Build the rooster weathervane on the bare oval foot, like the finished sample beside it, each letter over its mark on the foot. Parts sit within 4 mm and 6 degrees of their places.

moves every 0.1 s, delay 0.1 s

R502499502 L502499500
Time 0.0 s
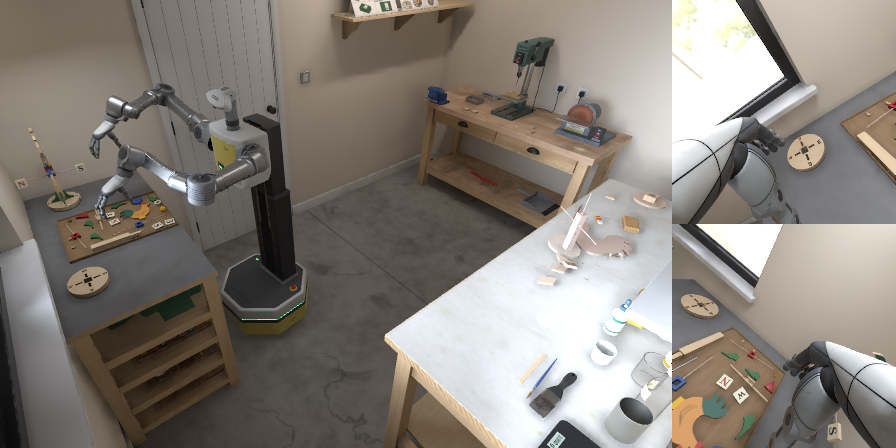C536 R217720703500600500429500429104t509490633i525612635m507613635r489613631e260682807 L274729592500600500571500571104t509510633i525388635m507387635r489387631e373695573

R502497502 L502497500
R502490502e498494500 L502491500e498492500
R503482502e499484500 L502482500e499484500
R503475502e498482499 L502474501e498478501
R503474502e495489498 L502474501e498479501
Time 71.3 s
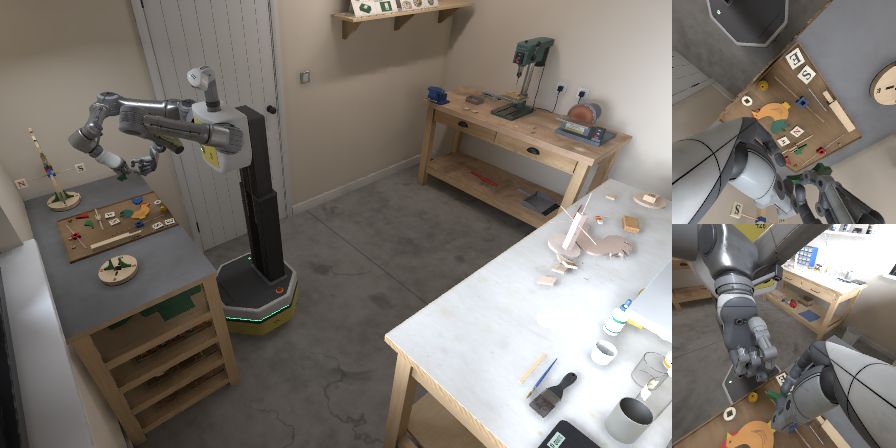C536 R246732672497590544593519467000t518540622i519562624m507549568r489547560e218672740 L254731677414512451500403476010t517468623i518431624m507453580r489457571e300650628

L485510493495487513500e485517525
L484508493496490510500
L488502493499496505500
Rt500505498 L493499492
Rt500505498 L495499492
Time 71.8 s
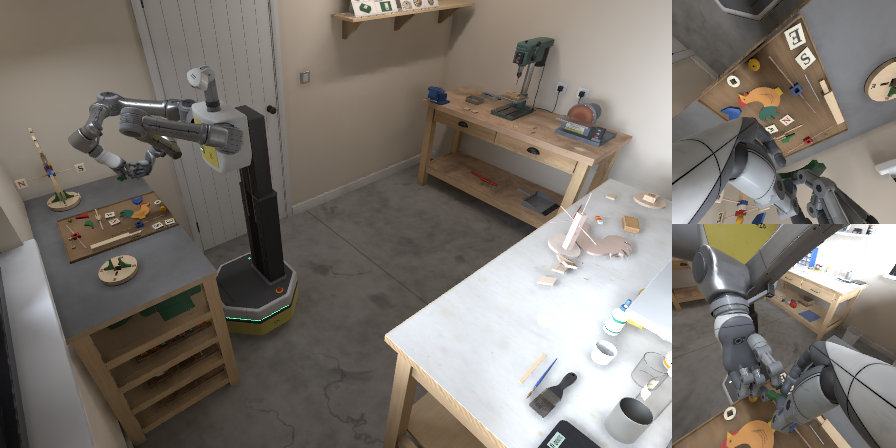C536 R246732672497590544593519467000t518540622i519562624m507549569r489546561e218672740 L247733673420499440515403481010t517468623i518431624m507453580r489457571e297654634

Rt500505498 L496499494500500500500
Rt500505498 L497499496
Rt500507497i501494497 Lt500499500
Rt500508497i501493497 Lt500500501i500502500
Rt500509497i501492496m500500499r500501499 Lt500500501i500505500
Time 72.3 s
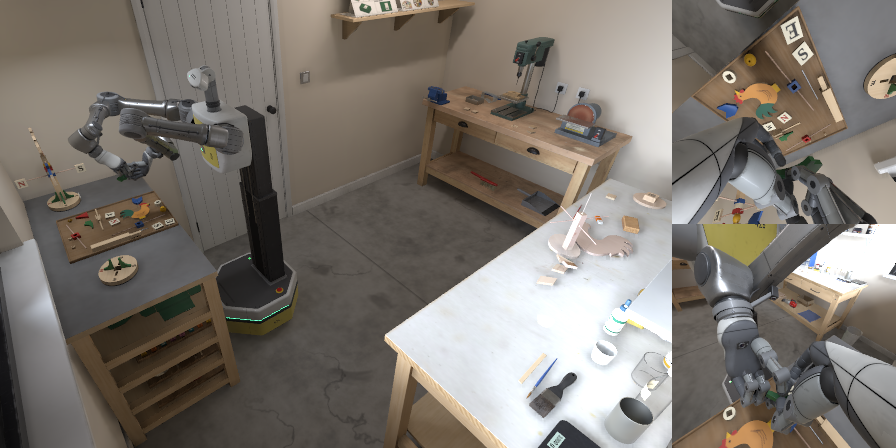C536 R246732672497590544593519467000t518540622i519562624m507549569r489546561e218672740 L245733672420499440515403482010t517468622i518431624m507453580r489457571e297654633

Rt500511496i502491495
Rt500512496i502490495 Li501505500
Rt500513495 Li501505500
Rt501513495i502489495 Li501505500
Rt501513495 Li500505500
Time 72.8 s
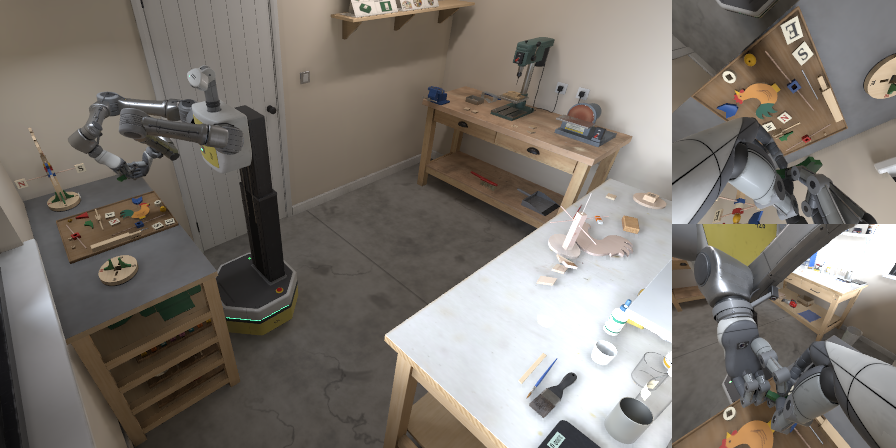C536 R246732671497590544593519467000t518540622i519561624m507549568r489547560e218672740 L245733672420499440515403482006t517468622i519438624m507453580r489457571e297654633

Rt501513495 Lt500498499i500502498
Rt501513495 Lt501493498i501505496m500500498r500500498
Rt501513495 Lt501489497i502509494m500500496r500500497
Rt501513495i502489494 Lt501488497i502510495r500500497
Rt501513495 Lt501490498m500500497r500500497
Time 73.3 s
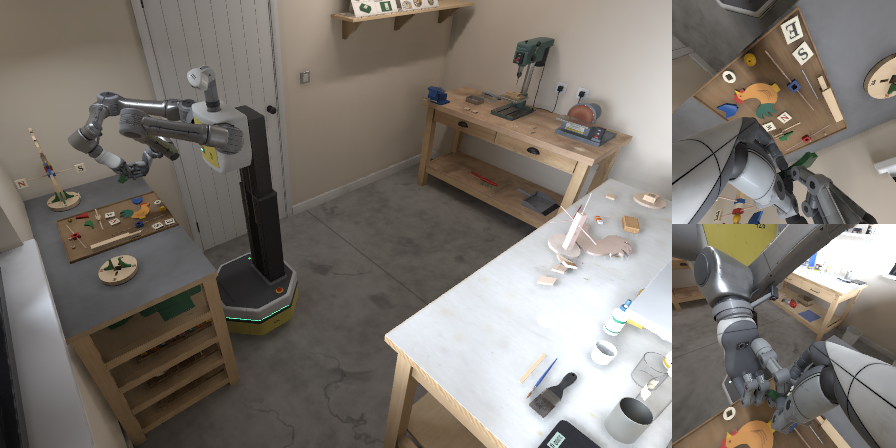C536 R246732671497590544593519467000t518540622i519561624m507549568r489547560e218672740 L245733672420499440515403482003t517466621i520440623m507453577r489457569e297654633

Rt501513495 Lt500491498m500500497r500500497
Rt501513495 Lt500491498m500500497r500500497
Rt501513495 Lt500490498m500500497r500499497
Rt501513495 Lt500490498m500500497r500499497
Rt501513495 Lt500490498m500500497r500499497
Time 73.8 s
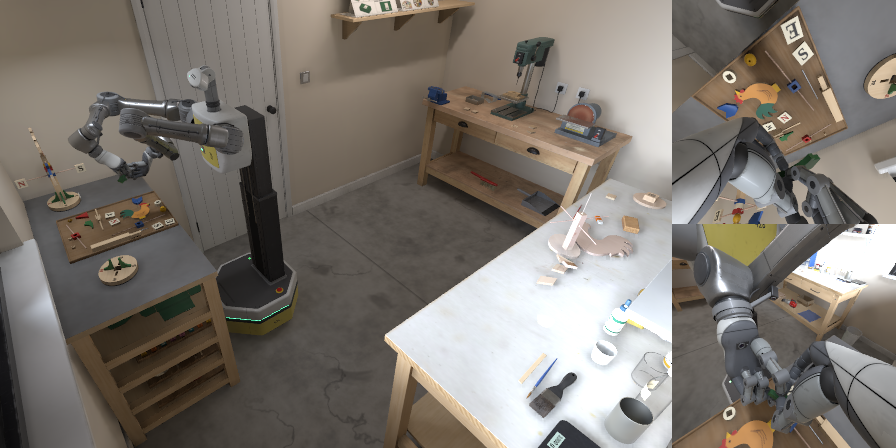C536 R246732671497590544593519467000t518540622i519561624m507549568r489547560e218672740 L245733672420499440515403482002t517466621i520441623m507453572r489456564e297654633

Rt501513495 Lt500490498m500500497r500499497
Rt501513495i502488494 Lt500490498m500499498
Rt501513495 Lt500490498i501509496m500499498r500499499
Rt501513495 Lt500490498m500499499r500498499
Rt501513495 Lt500490498m500499499
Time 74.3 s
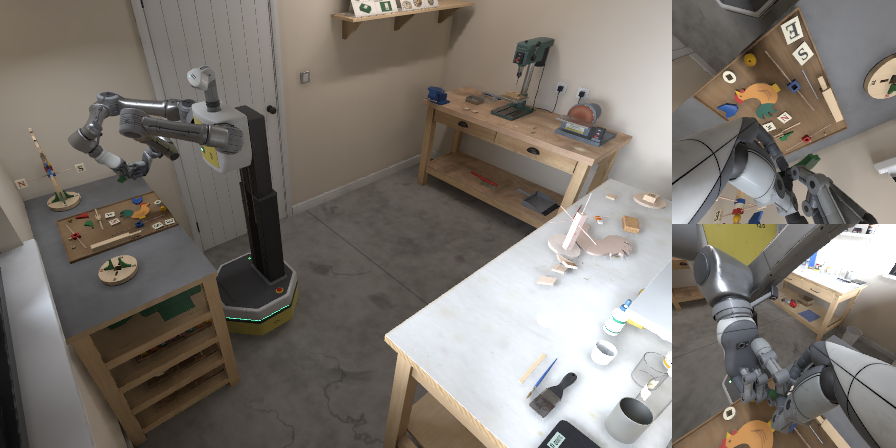C536 R246732671497590544593519467000t518540622i519561624m507549568r489547560e218672740 L245733672420499440515403482002t517465621i519441623m507452568r489454560e297654633

Rt501513495 Lt501490497
Rt500510496i501491495 Lt501490497
Rt500503499i500497499 Lt501490497
Rt500499500i501500500 Lt501490498
Ri501501500 Lt501490498
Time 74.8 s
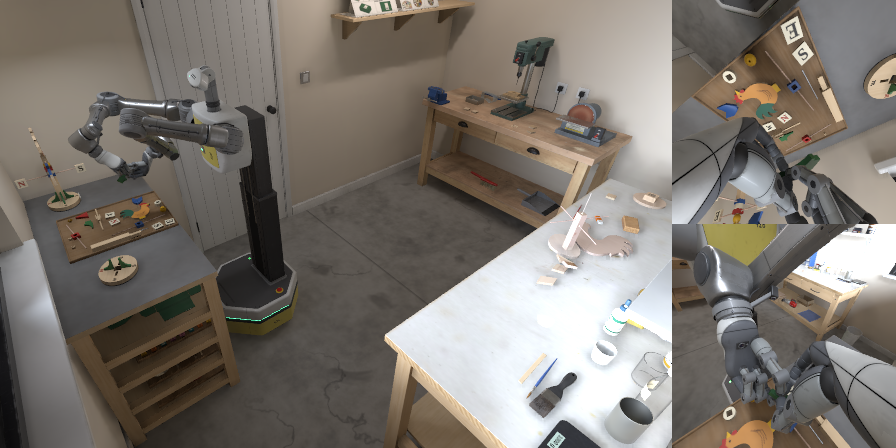C536 R246732671497590544593519467000t518539623i519563625m507549568r489547560e218672740 L245733672420499440515403482001t517464621i520443622m507451568r489453560e297654633

Rt500499500i500500499 Lt500490498
Ri500501500 Lt500495499i501506497
Rt500498499i500503499 Lt499498500i500503499
Rt499494499i499506499m500499504r500499503 Lt499498500r500501501
Rt498490499i498510498m500499506r500497506 Lt500497500m500500501
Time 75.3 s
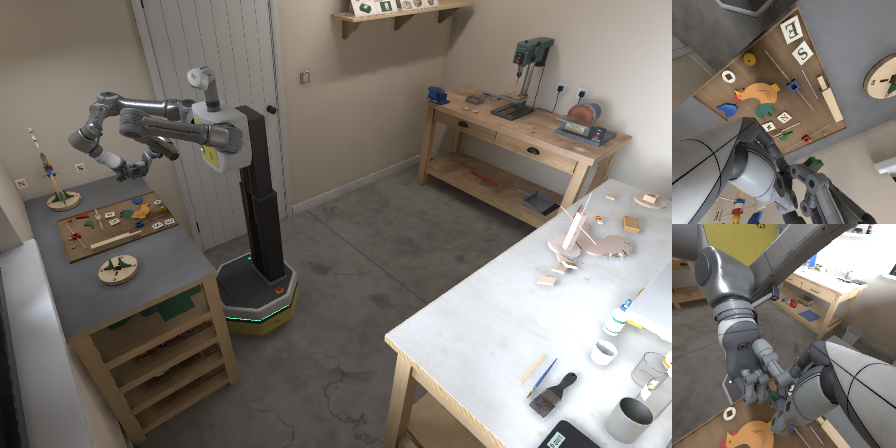C536 R246732672497590544593519468005t517537622i519566624m507549568r489547560e218672740 L245733671420499440515403482001t517464621i519442623m507451568r489453560e297654633

Ri498509499m500500506r500497507 Lt500496499i501504498
Rt499496500i499504500m500500507r500498507
Rm500500506
Ri500498500r500500503
Rm499500502
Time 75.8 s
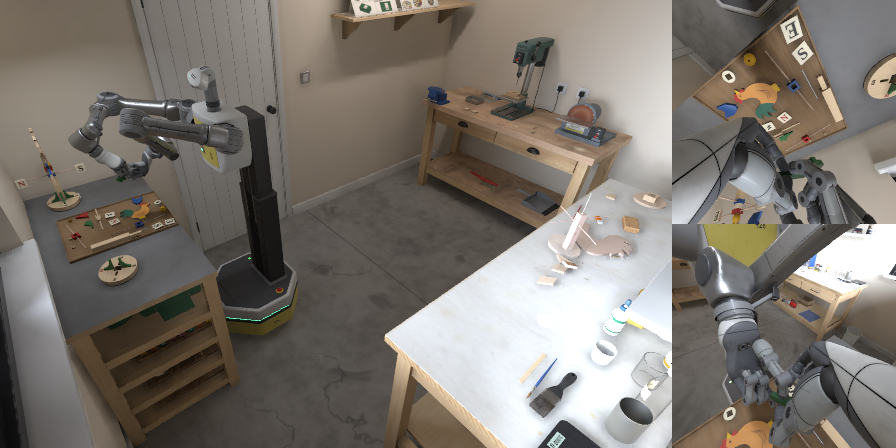C536 R246732672497590544593519468017t516528622i517574624m507547578r489543570e218672740 L245733671420499440515403482001t517464621i520442623m507451568r489454561e297654633

R502498499i500499500r500500501
R502493493
R503487486e503494485
R503482481m500500501e505490480
R501480483e504493483 L504500500
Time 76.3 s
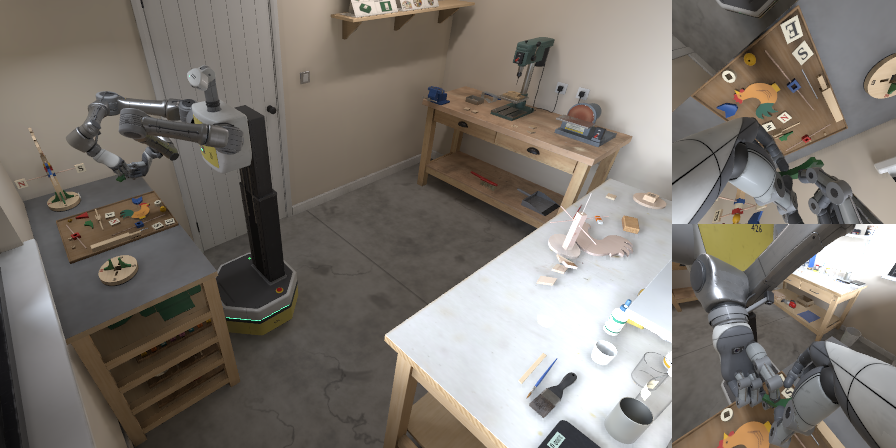C536 R246727667497590544593519467016t516528622i517574624m506547580r489543571e219669735 L245733671420499440515403482001t517464621i520442623m507451568r489454561e297654633

R492487502e500498502 L514506501503497501500
R481496524e496501522 L525513502506494502500t499496499
R479503533e496502529 L535519502509491503500t499496499
R484505529e497503523 L540521496512488504500t500495499i501506498
R492504516e499502513 L536518481515485504500t500494499i501507497
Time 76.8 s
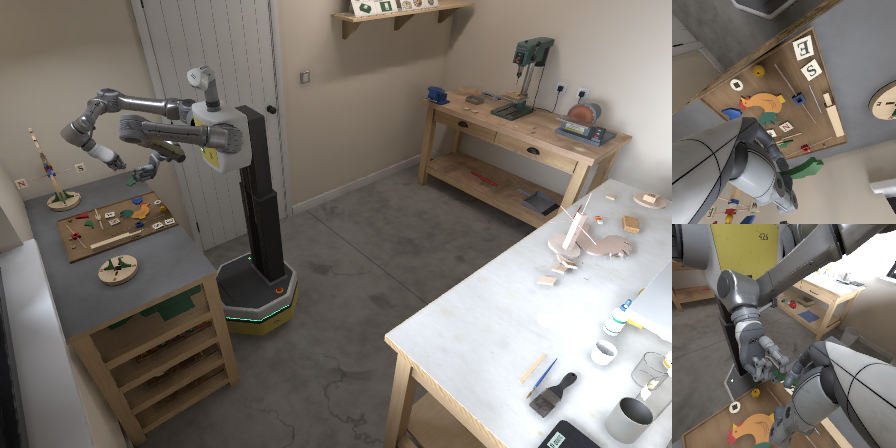C536 R238726676498590544593518467016t516528622i517574624m506547580r489543571e218668744 L258741671428504431521407472001t517464621i520442624m507451568r489454561e295663631

Re500501503 L529511465516483505500t500493498i501508496m500500499
L521506456516481506500t500492497i502509495
L515503455516481506500t499495498i501505497r500499499
L509501457516480506500t499497499i500504498
L507499459516480506500t499497500m500500501
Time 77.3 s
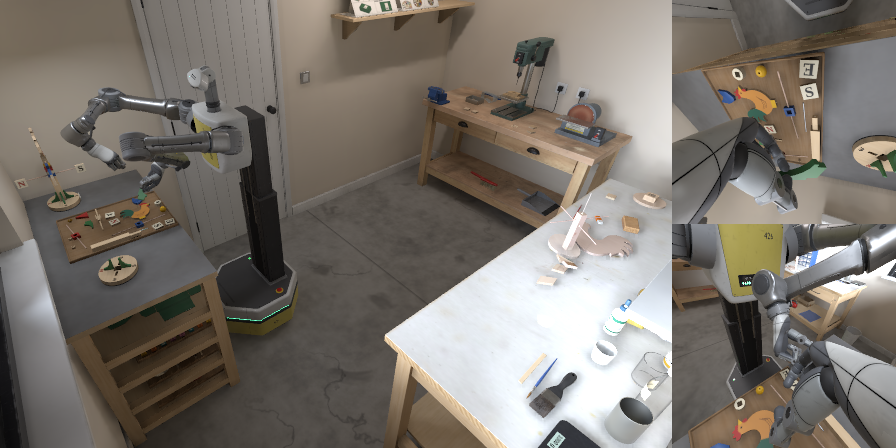C536 R237726677497590544593519468016t516528622i517574624m506547580r489543571e218668745 L269745647455524414545423455000t517464621i519442624m507452568r489453560e305670607

L506498459516480507500t499496500r500501501e535504454
L505498457516479507500t499496499
L503499456516478507500t499495499i501505498
L502501456515478507500t499495499
L500502457515478508500t499495499
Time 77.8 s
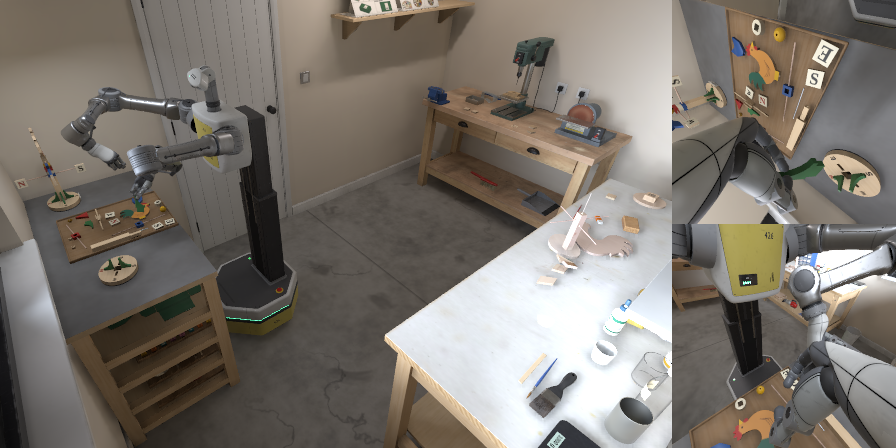C536 R237726677497590544593519467016t516528622i517574624m506547580r489543571e218668746 L272746625486546412571443458000t517463622i519442624m507452568r489454561e324673585

L499504458514478508500t499495498
L497507458513478508500t499495498
L495510458513479508500t499495499i501506497e532512480
L493513459513478508500t499496499e527513484
L491517460512478508500t499494498i501507496e521516488
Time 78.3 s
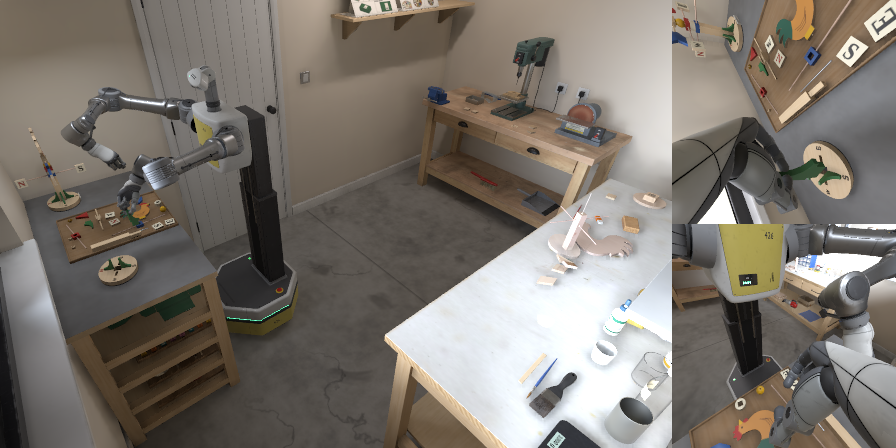C536 R237726677497590544593519467016t516528622i517574624m506547580r489543571e218668746 L270752605509565424589461477000t517463622i519442624m507452568r489454561e342679573

L487522462511478509500t499493498i501508496
L484526463510479509500t500492497i502509495m500500499r500499499
L482529465509480508500t499491497i502510495
L481532467509481507500t499490497i502511494
L482535470508482507500t500489497
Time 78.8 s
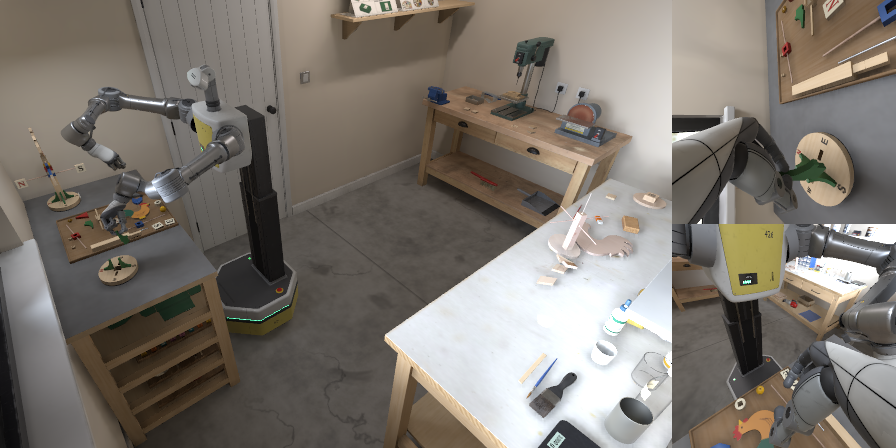C536 R237726677497590544593519468016t516528622i517574624m506547580r489543571e218668746 L261769584526581447596476511000t517463622i519443624m507452567r489453560e346692571

L484537473506485507500t499489497e495529505
L489534483504490505500t499489497e493525506
L494528492502494503500t499489497e496520505
L498516499t499489497
Lt499491497i502509495
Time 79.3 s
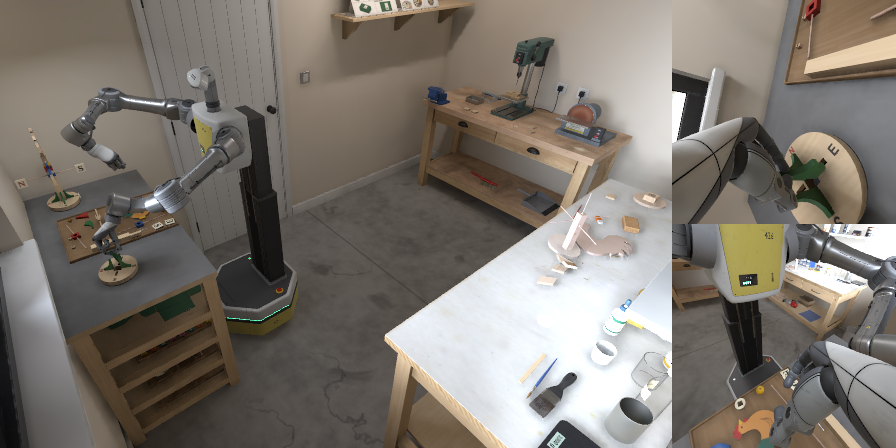C536 R237726677497590544593519468016t516528622i517574624m506547580r489543571e218668746 L257783578529585456595480524000t518463622i519443624m507452567r489453560e344703573

Lt498495498i501506497
Lt499496498i501505497
L501499501500500501500t499496499m500500501
Lt499495499r500501501
L500499500500498500500t499495499
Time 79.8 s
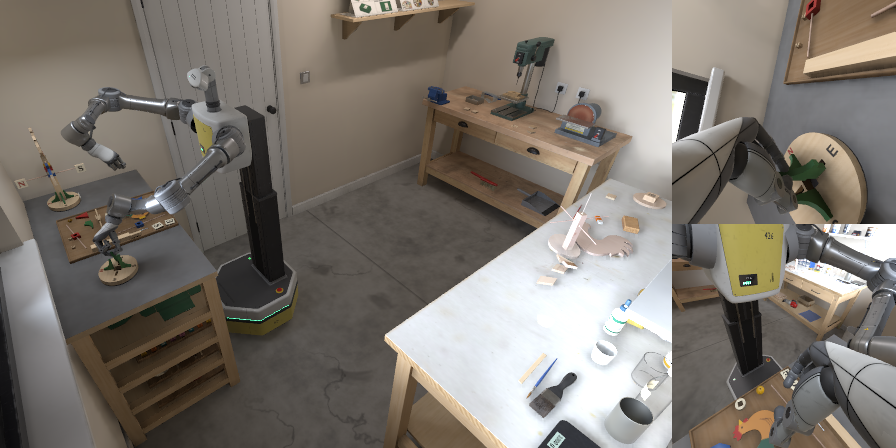C536 R237726677497590544593519468016t516528622i517574624m506547580r489543571e218668746 L257783578528585456595481524000t517464622i519443624m507452568r489453560e345703573

L497498500499495499500t499495499
L497498500499495499500t499495499
R501499501 Lt499495499
Lt499495498
L501499500t498495498
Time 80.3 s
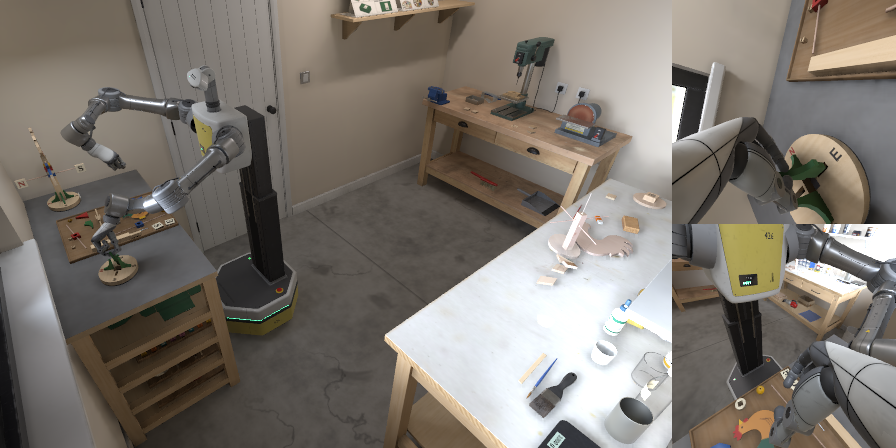C536 R237726677497590544593519468016t516528622i517574624m506547580r489543571e218668746 L256782578531585457594480529000t517464622i519443624m507452568r489454561e342704575

Lt498495498
L501500501500499500500t498495499
L502501501500498500500t498495499
L502501501500498500500t498495499
Lt498495499
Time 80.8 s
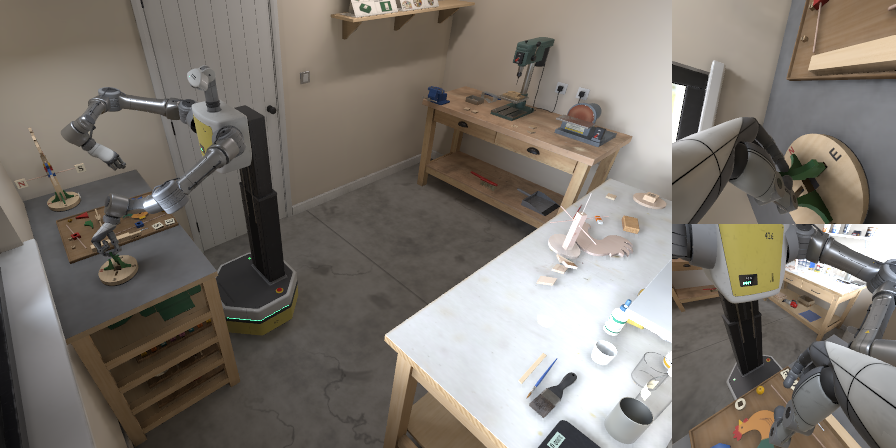C536 R237726677497590544593519468016t516528622i517574624m506547580r489543571e218668746 L256783578532585457593480531000t517464622i519443624m507452568r489454561e342704575

L501500500t498495499
L501502500t498495498i501505498
Lt498495498
Lt498495498
L500500500t498495498
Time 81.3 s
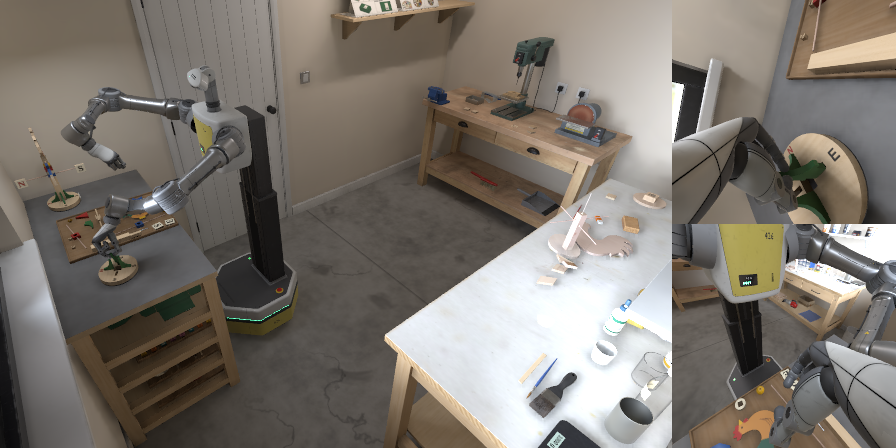C536 R237726677497590544593519468016t516528622i517574624m506547580r489543571e218668746 L256784578532584457593480531000t517464622i520443624m507452568r489454561e342705575

Lt498495498
L500500500t498495499i501505497
L500500501t498495499
L502500501499500502500t498495499
L504500501498500505500t498495499
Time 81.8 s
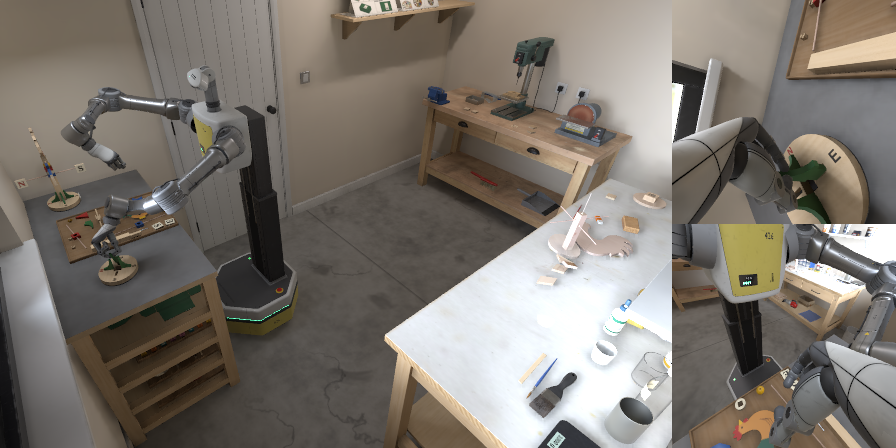C536 R237726677497590544593519468016t516528622i517574624m506547580r489543571e218668746 L256784578531585457593482531000t517463622i520443624m507452568r489454561e342705575

L506500501498500507500t498495498i501506497
L507501502498500507500t498494498i501507497
L507502502499499506500t498492498i501508496
L505502502499500505500t498491498i501509496r500499499
L504503501499500504500t498490497i502510495
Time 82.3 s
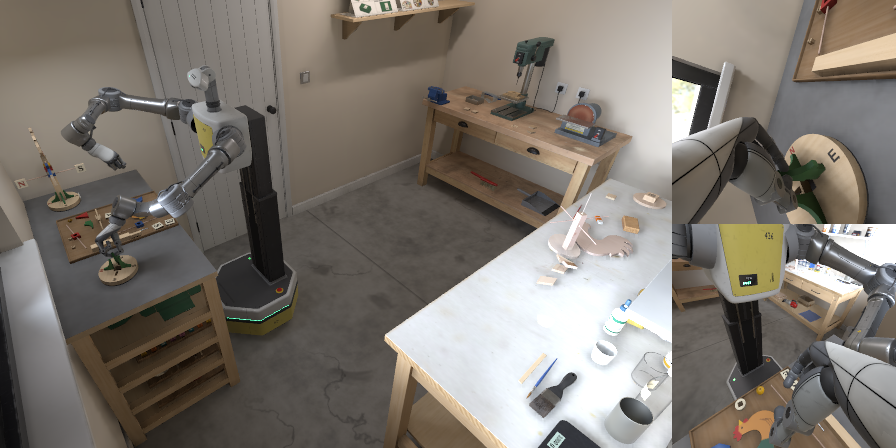C536 R237726677497590544593519467016t516528622i517574624m506547580r489543571e218668746 L258784578521586454595493532000t517463622i519443624m507452568r489453560e347708573

Lt498489496i502511494m500500499
Lt498489497
Lt498489497
Lt498489497
L502500501t498489497
L502496501t498489496
L501495501t498489496
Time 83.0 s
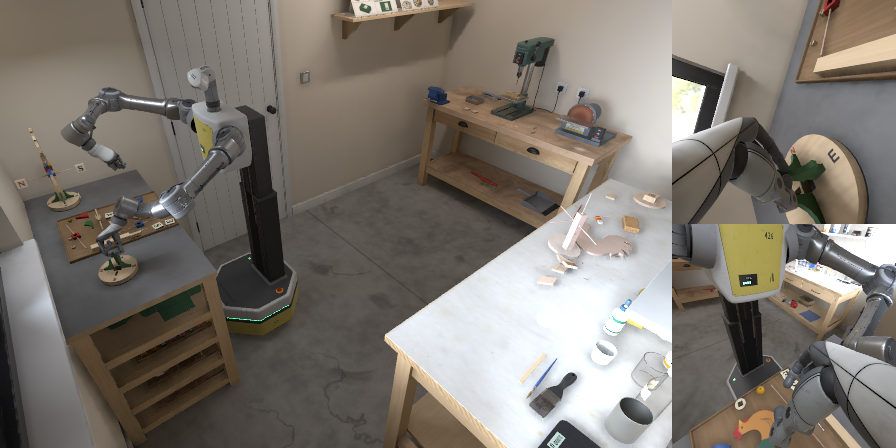C536 R237726677497590544593519468016t516528622i517574624m506547580r489543571e218668746 L258784578521587454595494532000t518463622i519443623m507452567r489453560e348709573

Lt498491497i502509495
Lt497495498i501506497
Lt498496499i501505498
Lt498496499m500500501
L500499500501500499500t498495499r500501501
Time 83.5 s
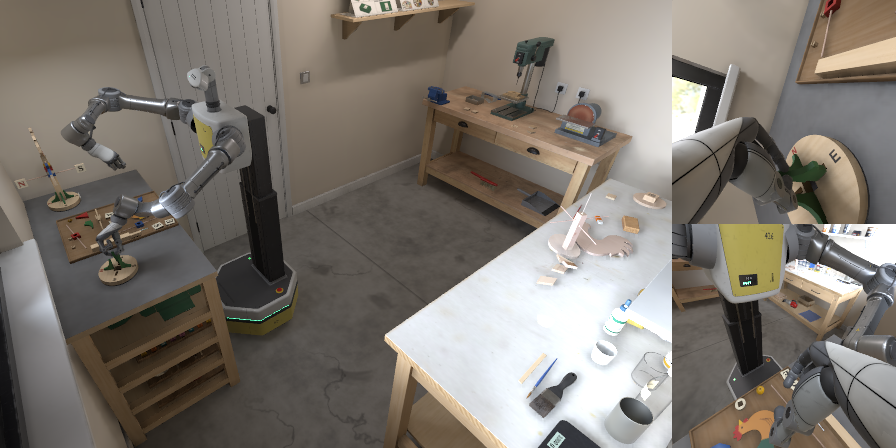C536 R237726677497590544593519468016t516528622i517574624m506547580r489543571e218668746 L258783578521586454595494532000t517464622i520443624m507452567r489453560e348708573

L497499499501501498500t498495499e493495502
L496499499501501497500t498495498
Lt498495498
L500500500t498495498
L501502500t498495499
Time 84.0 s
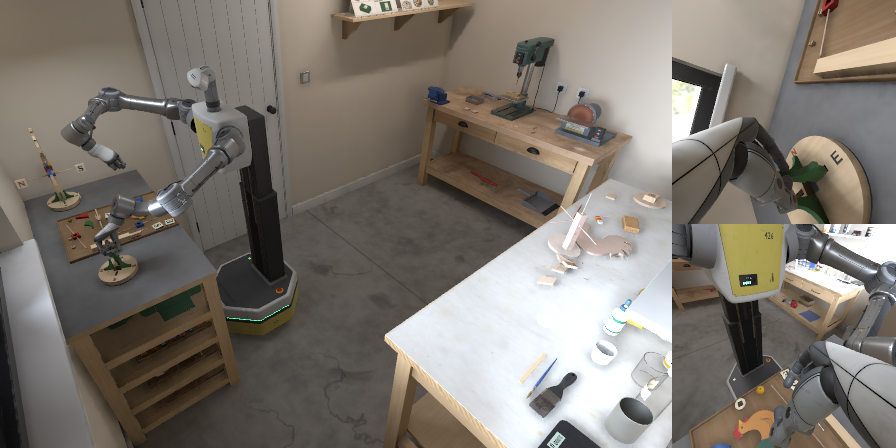C536 R237726677497590544593519468016t516528622i517574624m506547580r489543571e218668746 L256783578523586455595491531000t517464622i520443624m507452568r489454561e346706573

Lt498495499
Lt498495499
L500500501t498495498
Lt498495498
L500500500t498495498
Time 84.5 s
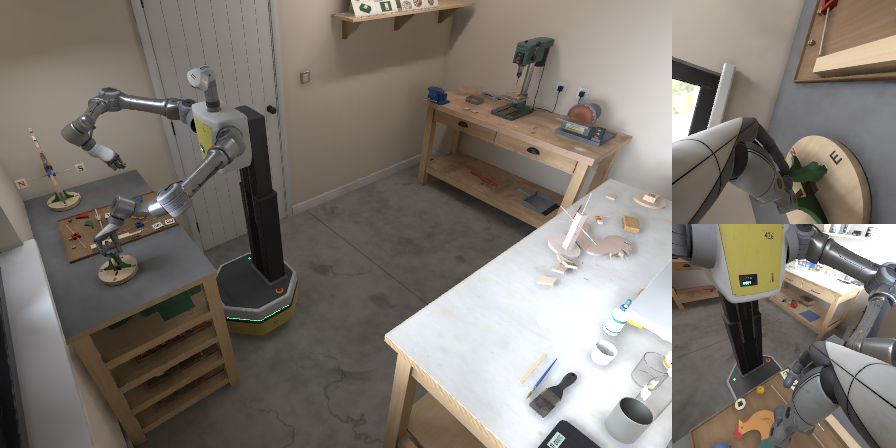C536 R237726677497590544593519468016t516528622i517574624m506547580r489543571e218668746 L256784578523586455595491531000t517464622i520443624m507452568r489454561e346707574

L500500500t498495499
L502501501500500502500t498495499
L504500501499500504500t498495499
L506501501498500506500t497495499
L506502501498500507500t497493498i501507496
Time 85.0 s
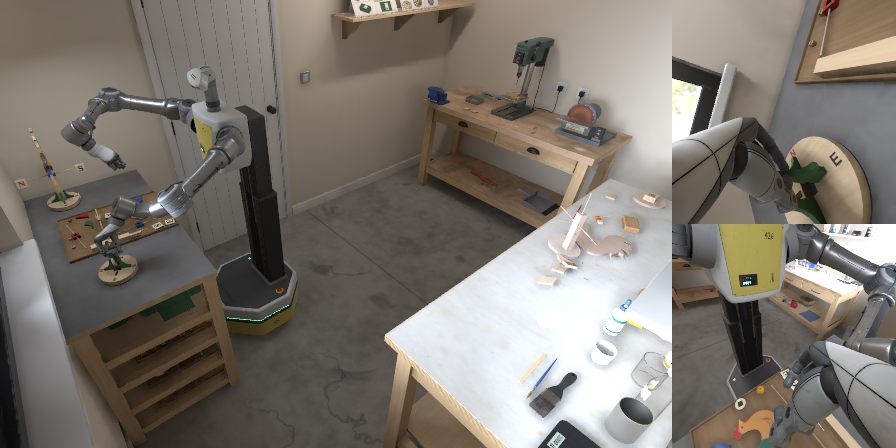C536 R237726677497590544593519468016t516528622i517574624m506547580r489543571e218668746 L256784578520587455595494531000t517464622i520443624m507452568r489454561e348709573

L506502501499500506500t498492498i502508496
L505503501499500505500t498491497i502509495r500499499
L504503501t498490497i502510495
L503503501500500501500t498489496i501511494
Lt498489496m500500499
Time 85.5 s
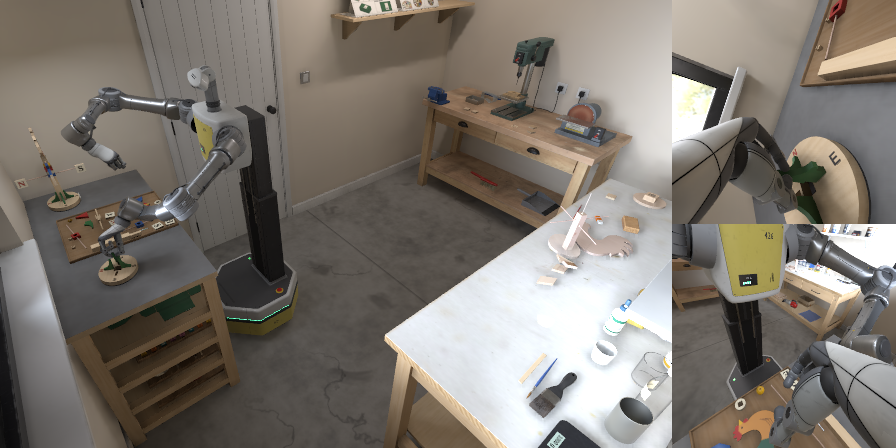C536 R237726677497590544593519468016t516528622i517574624m506547580r489543571e218668746 L258785578513587453595503531000t517463622i520443623m507452568r489453560e351711572

Lt498493498i501507497
Lt497494498i501506497
L501498501t498496499i501504498
L501496501t497494498i501506497
L501496500t498495499i501505498m500500501
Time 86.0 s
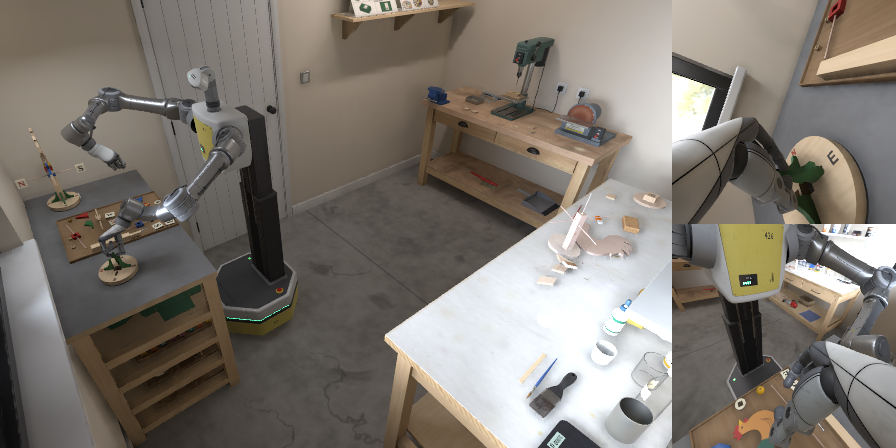C536 R237726677497590544593519468016t516528622i517574624m506547580r489543571e218668746 L258785578513587453595503531000t517464622i520443624m507452567r489453560e351711572

L501497500t498495499r500501501
Lt498495499
Lt498495498
Lt498495498
L503498501500500504500t498495498
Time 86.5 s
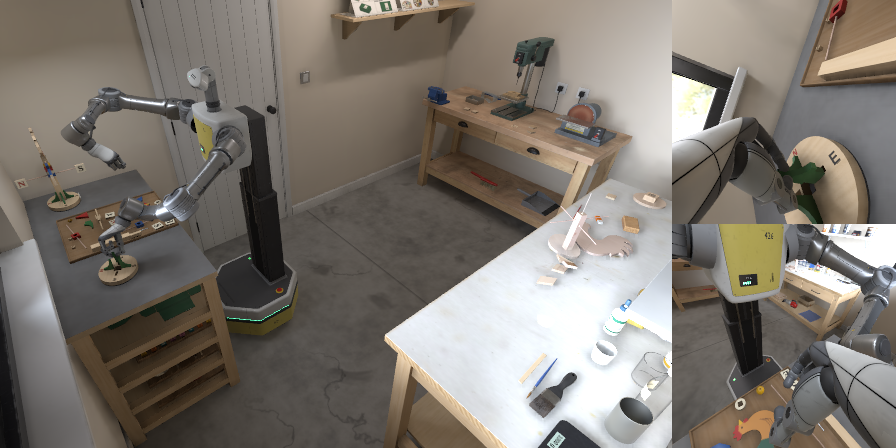C536 R237726677497590544593519468016t516528622i517574624m506547580r489543571e218668746 L258784578513587453595503531000t517464622i520443624m507452568r489454561e352711572

L505497502498500511500t498495498
L508498502497500517500t498494498i501505497e521515497
L509498501496500518500t498494498
L507499501497500514500t497493498i501507496
L504500501t498492498r500499499
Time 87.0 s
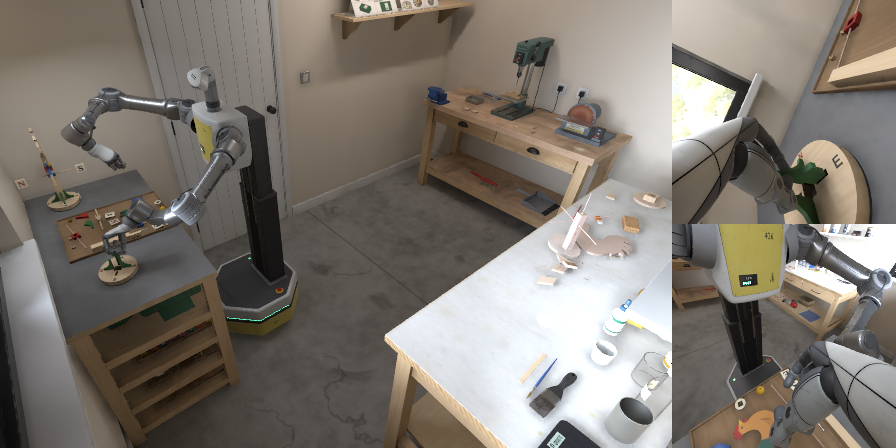C536 R238726677497590544593519467016t516528622i517574624m506547580r489543571e218668746 L260783579491586449591527531000t517464622i520443624m507452568r489454561e361717571

Lt497493498
L500499501t498495499i501505498
Lt498495499
Lt498495498r500501501
Lt498495498
